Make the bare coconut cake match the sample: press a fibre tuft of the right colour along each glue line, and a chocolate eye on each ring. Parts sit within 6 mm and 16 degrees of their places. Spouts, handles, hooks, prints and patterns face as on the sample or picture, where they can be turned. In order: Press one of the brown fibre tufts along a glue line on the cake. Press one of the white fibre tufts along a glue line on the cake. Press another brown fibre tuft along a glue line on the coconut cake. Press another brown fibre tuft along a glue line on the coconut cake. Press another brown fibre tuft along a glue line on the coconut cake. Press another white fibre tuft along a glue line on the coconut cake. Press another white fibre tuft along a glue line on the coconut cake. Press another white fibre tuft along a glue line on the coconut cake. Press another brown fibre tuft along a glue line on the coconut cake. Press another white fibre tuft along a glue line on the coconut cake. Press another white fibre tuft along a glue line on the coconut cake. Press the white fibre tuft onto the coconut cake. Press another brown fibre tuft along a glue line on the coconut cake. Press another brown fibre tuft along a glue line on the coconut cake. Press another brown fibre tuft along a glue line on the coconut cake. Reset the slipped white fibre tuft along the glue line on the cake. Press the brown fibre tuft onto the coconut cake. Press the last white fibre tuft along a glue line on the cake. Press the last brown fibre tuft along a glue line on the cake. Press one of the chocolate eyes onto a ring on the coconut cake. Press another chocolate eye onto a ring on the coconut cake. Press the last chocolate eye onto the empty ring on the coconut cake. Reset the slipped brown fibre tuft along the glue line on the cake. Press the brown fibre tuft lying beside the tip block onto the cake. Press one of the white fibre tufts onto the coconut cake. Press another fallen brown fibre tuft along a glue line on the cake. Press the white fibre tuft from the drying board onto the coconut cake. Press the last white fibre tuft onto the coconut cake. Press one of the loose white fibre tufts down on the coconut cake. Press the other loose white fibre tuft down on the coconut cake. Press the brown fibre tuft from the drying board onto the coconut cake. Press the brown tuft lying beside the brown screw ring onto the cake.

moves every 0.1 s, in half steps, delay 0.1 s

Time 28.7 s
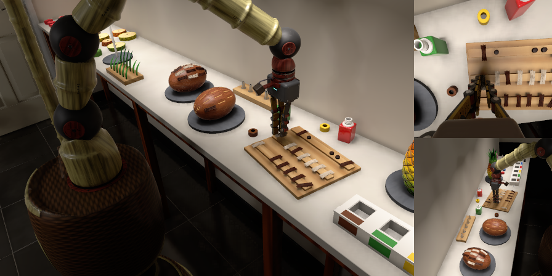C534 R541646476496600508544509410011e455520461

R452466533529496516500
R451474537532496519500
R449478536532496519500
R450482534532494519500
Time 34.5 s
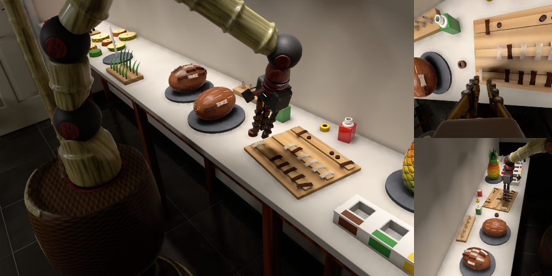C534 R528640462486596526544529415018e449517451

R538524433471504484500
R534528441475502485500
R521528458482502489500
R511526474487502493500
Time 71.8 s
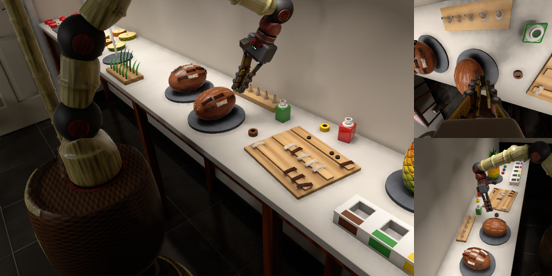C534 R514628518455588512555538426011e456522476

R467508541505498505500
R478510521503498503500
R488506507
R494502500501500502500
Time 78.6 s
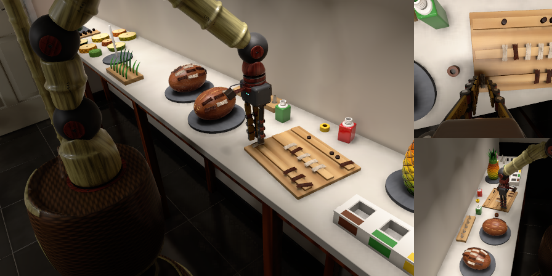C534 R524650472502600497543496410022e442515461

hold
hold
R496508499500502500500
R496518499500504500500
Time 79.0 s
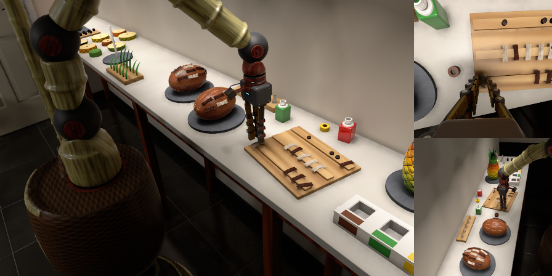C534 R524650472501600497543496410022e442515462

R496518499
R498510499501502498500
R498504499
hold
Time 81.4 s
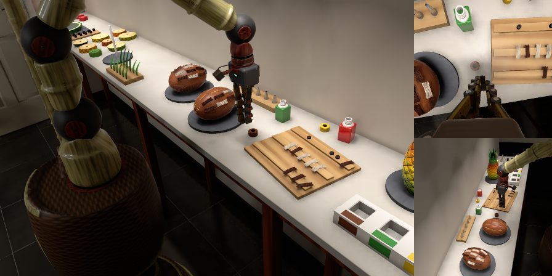C534 R514636488500600502546502411011e427509463

R445452583513490505500
R443456584513490505500
R443462584513490505500
R446472579511492505500
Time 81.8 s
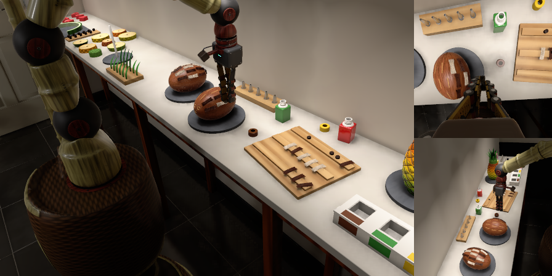C534 R502627506497599510553510416011e419507464

R455484571509492504500
R468498552
R479510532506498502500
R490512516
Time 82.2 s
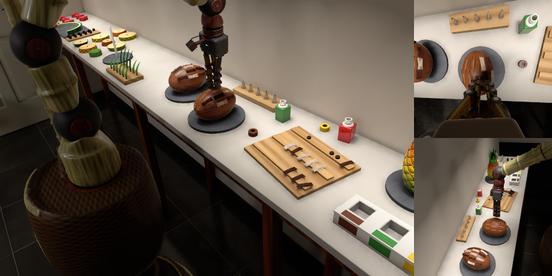C534 R494625520495599514556515419011e417506465

R495506503
R499500498
R499498498
hold
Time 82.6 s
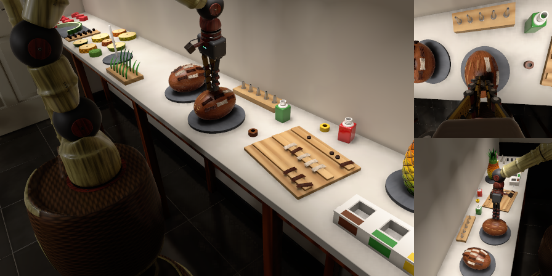C534 R493627522494599516556516419011e417507465

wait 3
R499496496
R500496494
hold
hold
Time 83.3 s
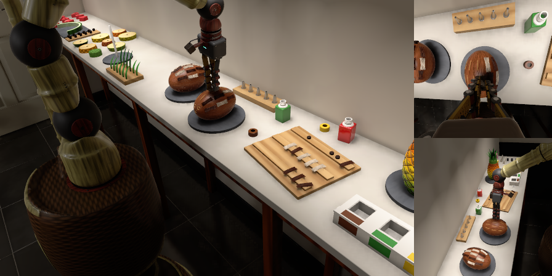C534 R493627521494599516556516419011e417507465

hold
R500508500
R499516502
R498514501
R498506499500500500500
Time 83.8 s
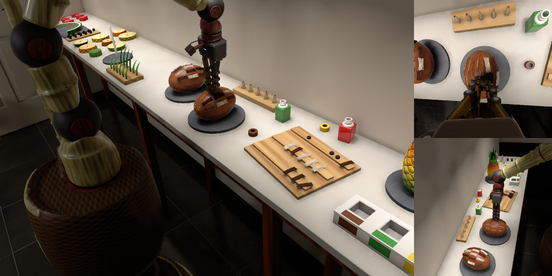C534 R493629522494599516556516419011e418507466

hold
R499498498
hold
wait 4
R499500498
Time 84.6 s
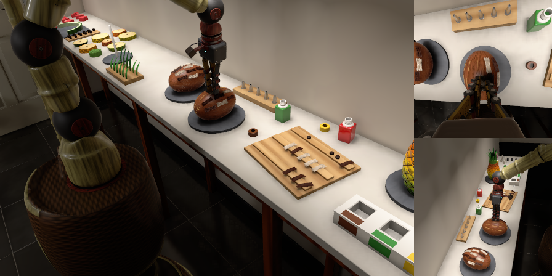C534 R493630522494599516556516419011e419507466

hold
hold
hold
R499498498500500500507
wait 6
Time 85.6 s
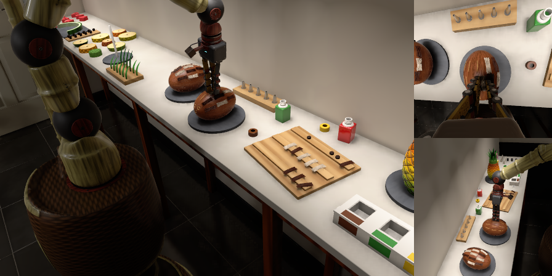C534 R493630522494599516556516419017e419507466

hold
R502484494502500501500
R503470495503500503500
R495472505505500503500
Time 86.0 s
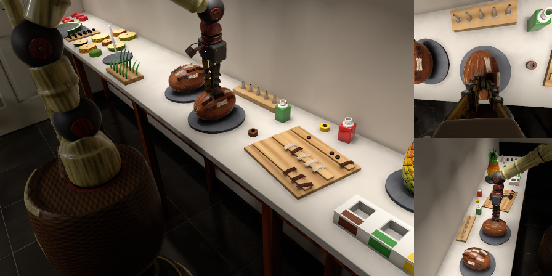C534 R493629522494599516556517419018e418507466

R485488517
R488500515502500501500
R494506507
R498508499
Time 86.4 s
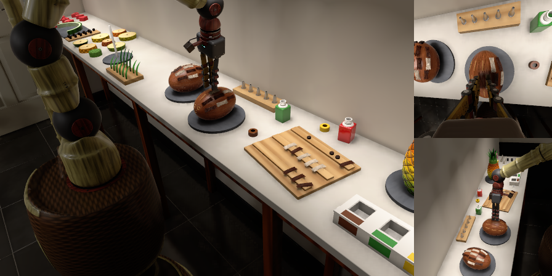C534 R491627525492598518556519419018e418507466

R499506498
R499502498
hold
hold
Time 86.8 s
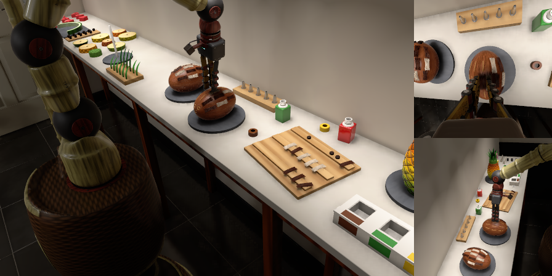C534 R491628525492598519556520419018e418507466

R499500498
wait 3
R499496498
R499490496
R502482494
R503476490
R511474480
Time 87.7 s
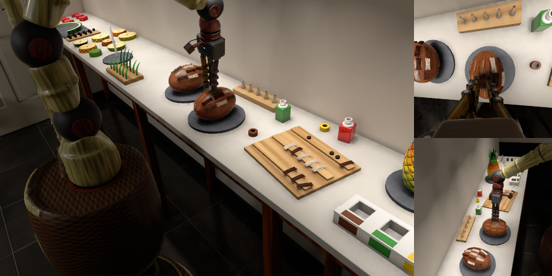C534 R491626524492598519556520419018e417506465

R523476467498500499504
R540486450496502499500
R552496435496502499500
R561504425496504499500
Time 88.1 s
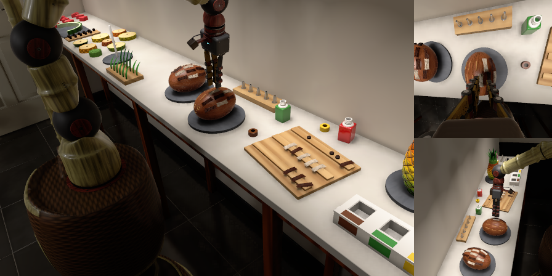C534 R498623516493598517555518419018e419507464

R564510420494504498500
R567514418493504496500
R567516418491506496500
R566518420491506496500
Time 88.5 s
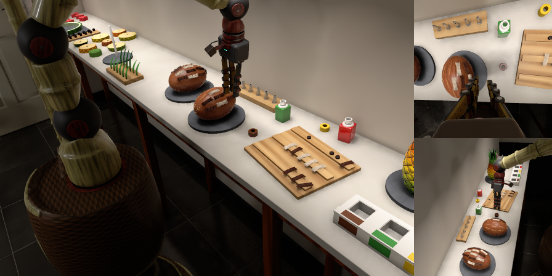C534 R512625499494599514553515416022e428509463

R566520420491504496500
R566522420491506496500
R566522420491506496500
R566524422491506496500
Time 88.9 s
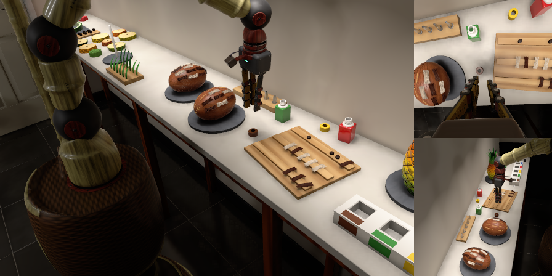C534 R527630482496600509549509414022e439512461

R564526422491504496500
R564528422491504496500
R566528422493506494500
R565530424493506494500
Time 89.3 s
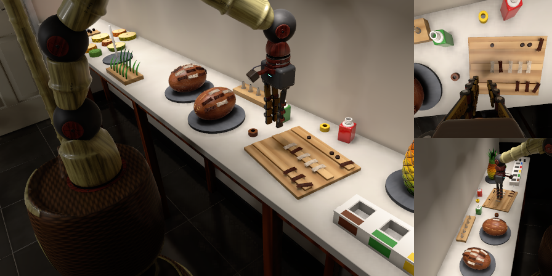C534 R541637465498600503547504412022e451518457

R562534427493504496500
R555536434493502496500
R546536444493502496500
R531530461
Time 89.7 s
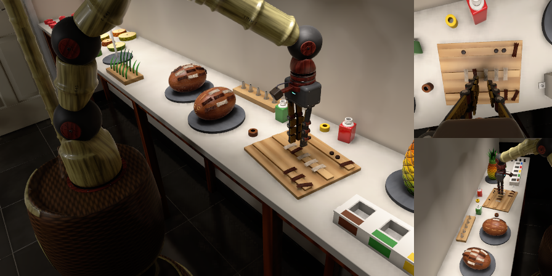C534 R553644451500600500544500410022e460524453

R518524478497502497500
R509516490
R501508498
hold
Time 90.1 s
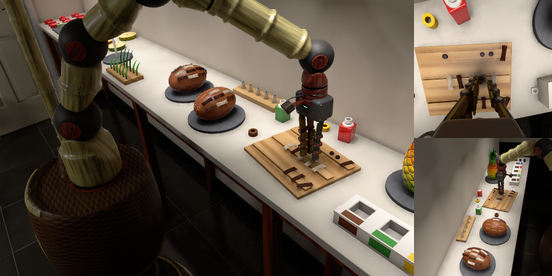C534 R559650445501600498543497410022e466528451

hold
hold
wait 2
R497496503
R497496505
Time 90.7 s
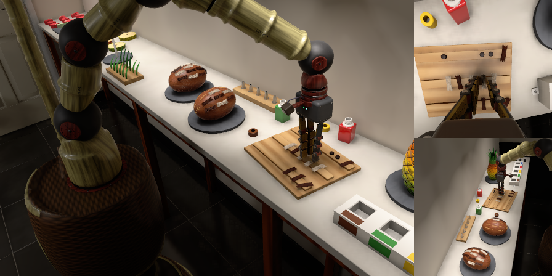C534 R558650445501600497543497410022e466528451

hold
hold
hold
R496506499500500500497
R497516497
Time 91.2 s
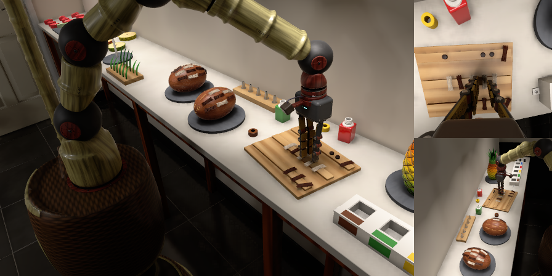C534 R558651445501600497543497410022e466528451

R496518499
R498510499
hold
hold
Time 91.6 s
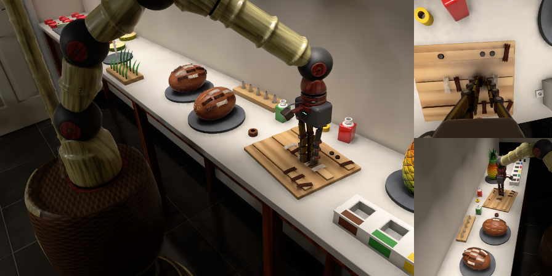C534 R558654445501600497543497410019e467530451

hold
hold
hold
R498496501500500500490
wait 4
